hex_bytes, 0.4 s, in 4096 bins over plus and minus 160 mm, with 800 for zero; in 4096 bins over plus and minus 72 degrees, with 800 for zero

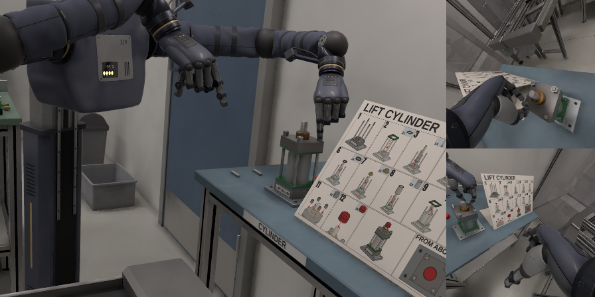R -31 173 1032, 15 97 21, 81 0 -59, 72, tips 15 -12 123, 15 106 124, 6 44 74, -10 40 66, -21 39 60. L 255 254 1171, 5 100 -1, 17 0 98, 7, tips 16 -32 124, 16 -62 125, 7 -46 63, -10 -43 56, -22 -42 51. Base. Camera 427, 2 26 97, 100 -9 0

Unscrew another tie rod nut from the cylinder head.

80080080080080080040E80080080080080080080080080080080080080080080080580483283D7FEC91EAD7EF81B8067F47F280180080983D80580C84A7FF81583A800800800
